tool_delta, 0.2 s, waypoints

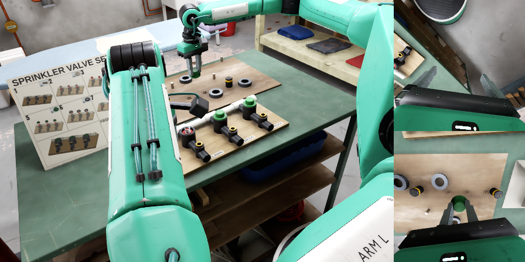R -51 504 1052, -1 100 1, -78 0 -62, 29. L -104 389 401, 0 100 0, -37 0 -93, 110. Base. Camera 629, -5 61 79, 100 8 0

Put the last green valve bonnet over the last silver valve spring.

R544541495500501500490 L500500500500500500500
